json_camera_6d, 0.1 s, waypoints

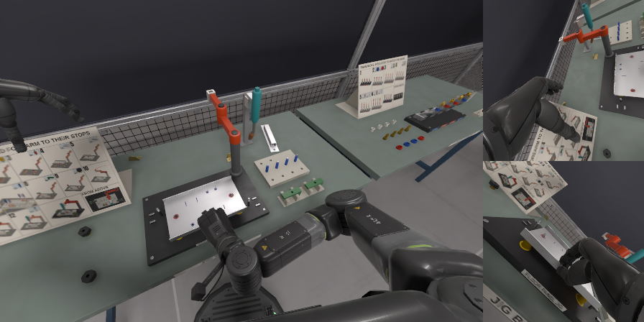R -105 202 559, -21 26 94, -57 -82 10, 0, tips 17 43 122, 21 55 126, 5 52 125, -13 50 121, -27 51 109. L -427 -67 394, 0 68 74, -44 66 -61, 96, tips 15 12 123, 21 -106 124, 4 -106 125, -13 -107 122, -28 -104 102. Base. Head -9 47. Camera 615, 0 -68 -73
{"right": {"position": [-0.105, 0.202, 0.559], "rotation": [-0.798, 0.512, -0.317, -0.565, -0.819, 0.099], "gripper": 0.000, "thumb": [0.017, 0.043, 0.122], "index": [0.021, 0.055, 0.126], "middle": [0.005, 0.052, 0.125], "ring": [-0.013, 0.050, 0.121], "little": [-0.027, 0.051, 0.109]}, "left": {"position": [-0.427, -0.067, 0.394], "rotation": [0.898, 0.325, -0.298, -0.441, 0.660, -0.609], "gripper": 0.096, "thumb": [0.015, 0.012, 0.123], "index": [0.021, -0.106, 0.124], "middle": [0.004, -0.106, 0.125], "ring": [-0.013, -0.107, 0.122], "little": [-0.028, -0.104, 0.102]}, "base": [0.000, 0.000, 0.000], "head": [-0.155, 0.819]}

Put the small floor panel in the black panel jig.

{"right": {"position": [-0.105, 0.206, 0.564], "rotation": [-0.793, 0.520, -0.317, -0.571, -0.816, 0.090], "gripper": 0.000, "thumb": [0.014, 0.075, 0.104], "index": [0.018, 0.024, 0.108], "middle": [0.005, 0.043, 0.119], "ring": [-0.011, 0.045, 0.119], "little": [-0.027, 0.051, 0.109]}, "left": {"position": [-0.427, -0.067, 0.394], "rotation": [0.901, 0.315, -0.297, -0.433, 0.665, -0.609], "gripper": 0.096, "thumb": [0.015, 0.012, 0.123], "index": [0.021, -0.106, 0.124], "middle": [0.004, -0.106, 0.125], "ring": [-0.013, -0.107, 0.122], "little": [-0.028, -0.104, 0.102]}, "base": [-0.001, 0.000, 0.000], "head": [-0.155, 0.816]}
